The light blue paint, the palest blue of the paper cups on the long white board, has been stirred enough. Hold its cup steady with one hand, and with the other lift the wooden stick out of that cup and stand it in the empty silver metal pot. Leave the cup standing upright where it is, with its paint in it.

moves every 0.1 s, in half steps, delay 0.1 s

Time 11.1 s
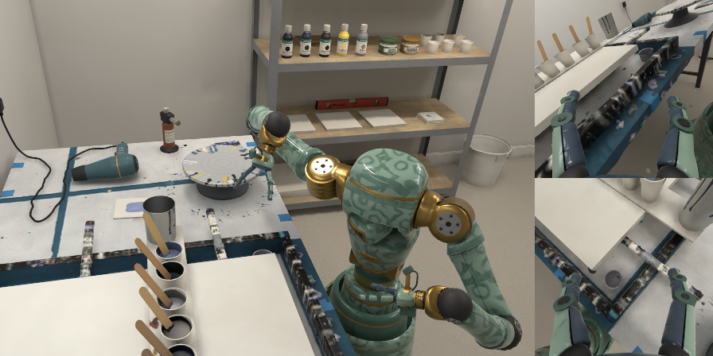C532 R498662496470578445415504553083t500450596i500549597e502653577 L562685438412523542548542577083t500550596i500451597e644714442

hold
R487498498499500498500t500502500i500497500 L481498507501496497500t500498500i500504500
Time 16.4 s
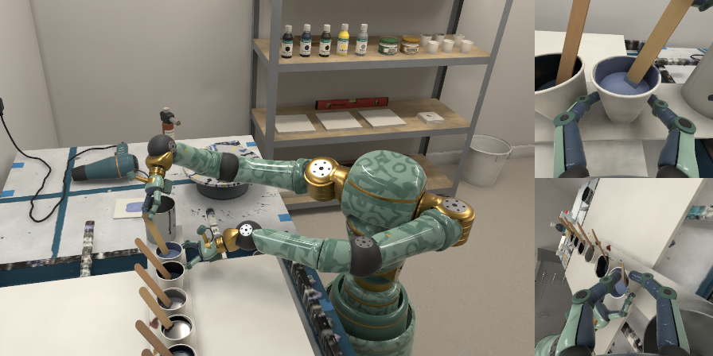C532 R441663469494557418438562548006t500493596i500510596e480672543 L456683458406530484483500599045t500529597i500472597e559670450

Rt500505500i500496500
Ri500496500
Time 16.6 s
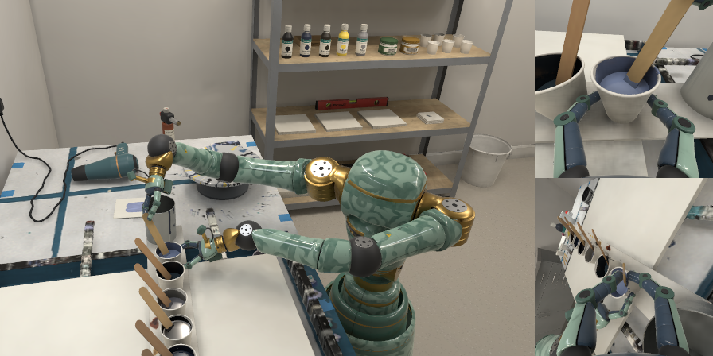C532 R441663469494557418438562548001t500495597i500507597e480672543 L456683458406530484483500599045t500528597i500473597e559670450

Rt500500499i500495500
Rt500503498i500496498
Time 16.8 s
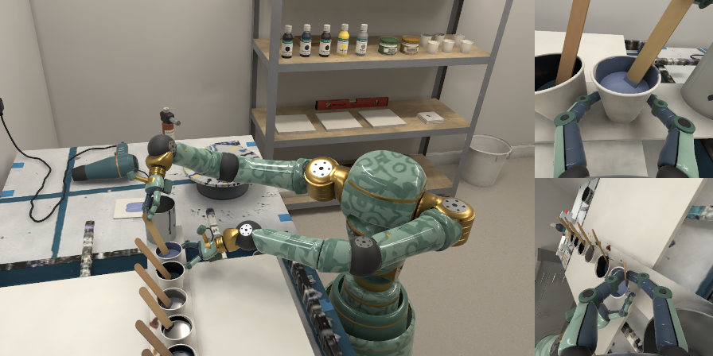C532 R441663469494557418438562548000t500496597i500507597e480672543 L456683458406530484483500599045t500528597i500473597e559670450

Rt500504498
Rt500506498i500497498
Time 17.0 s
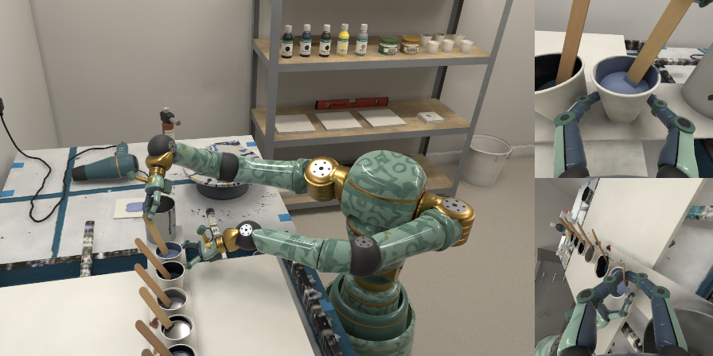C532 R441663469494557418438562548000t500496597i500505597e480672543 L456683458406530484483500599044t500528597i500473597e559670450

hold
R503496501t500505498i500494498
